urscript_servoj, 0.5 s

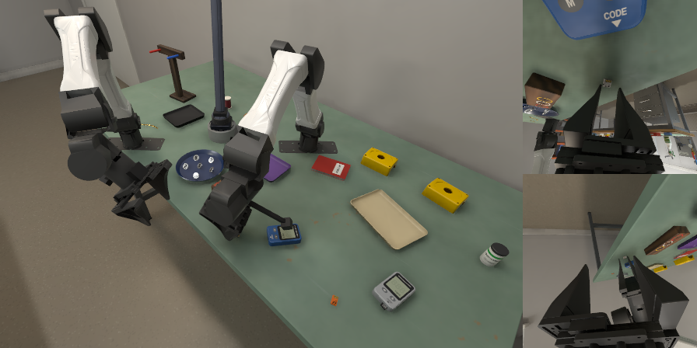R joints 20 14 104 38 58 -42, 406 -105 873, 14 62 -77, -94 32 9, 75. L joints 27 34 85 54 64 -78, 428 71 814, -10 -44 -89, 96 -28 3, 28. Camera 814 137 1371, -73 1 -68, -1 100 2
servoj([0.3473, 0.2385, 1.8196, 0.6683, 1.0103, -0.7393]) # right
rq_move(0) # right
servoj([0.4735, 0.5893, 1.4835, 0.9453, 1.1167, -1.3619]) # left
rq_move(161) # left

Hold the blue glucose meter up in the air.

servoj([0.4996, 0.3371, 1.7331, 0.6047, 1.0663, -0.6339]) # right
rq_move(153) # right
servoj([0.4268, 0.5244, 1.4425, 1.0403, 1.1071, -1.3618]) # left
rq_move(131) # left
